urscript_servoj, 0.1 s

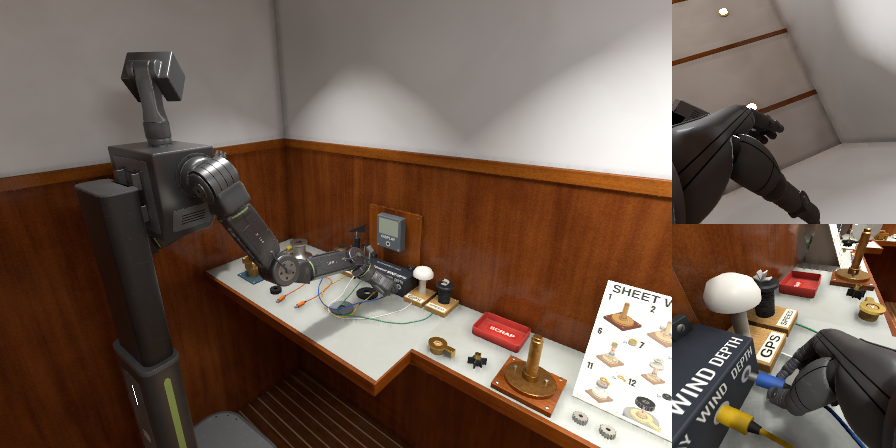R joints 19 12 5 62 -31 -52 116, 583 -425 44, 61 1 -80, -8 -99 -7, 3, tips 14 29 104, 13 52 105, 6 38 53, -9 36 47, -18 35 43. L joints -22 13 -10 135 12 48 -87, 353 201 488, 52 50 70, 6 79 -61, 81, tips 13 10 103, 18 -89 104, 3 -90 105, -11 -90 102, -24 -88 86. Torso joints 917. Base. Camera -415 -1002 731, 72 60 -35, 63 -78 -3
servoj([0.3240, 0.2050, 0.0848, 1.0902, -0.5382, -0.9093, 2.0229]) # right
rq_move(244) # right
set_thumb([0.014, 0.029, 0.104]) # right
set_index([0.013, 0.052, 0.105]) # right
set_middle([0.006, 0.038, 0.053]) # right
set_ring([-0.009, 0.036, 0.047]) # right
set_little([-0.018, 0.035, 0.043]) # right
servoj([-0.3839, 0.2303, -0.1766, 2.3495, 0.2067, 0.8294, -1.5184]) # left
rq_move(0) # left
set_thumb([0.013, 0.010, 0.103]) # left
set_index([0.018, -0.089, 0.104]) # left
set_middle([0.003, -0.090, 0.105]) # left
set_ring([-0.011, -0.090, 0.102]) # left
set_little([-0.024, -0.088, 0.086]) # left
set_torso([0.917])
set_base([0.000, 0.000, 0.0000])

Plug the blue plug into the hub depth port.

servoj([0.3601, 0.2036, 0.0813, 1.0382, -0.5515, -0.8954, 2.0357]) # right
rq_move(255) # right
set_thumb([0.015, 0.037, 0.102]) # right
set_index([0.014, 0.043, 0.102]) # right
set_little([-0.018, 0.034, 0.043]) # right
set_base([0.000, 0.000, 0.0001])
